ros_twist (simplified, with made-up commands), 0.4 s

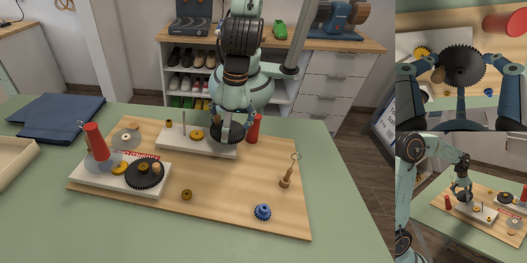R 442 30 926, 1 1 -100, 49 87 1, 92, tips 0 -54 147, 45 26 147, -48 27 147. Base. Camera 924 84 1318, -73 -22 -65, -30 95 1

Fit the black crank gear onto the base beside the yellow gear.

twist: {linear: {x: -0.034, y: -0.053, z: -0.030}, angular: {x: 0.00, y: 0.00, z: -0.24}}
gripper: {position: 0.077}
thumb: {thumb_x: 0.000, thumb_y: 0.000, thumb_z: 0.000}
index: {index_x: 0.000, index_y: 0.000, index_z: 0.000}
middle: {middle_x: 0.000, middle_y: 0.000, middle_z: 0.000}
cmd_vel: {linear: {x: 0.000, y: 0.000}, angular: {z: 0.000}}
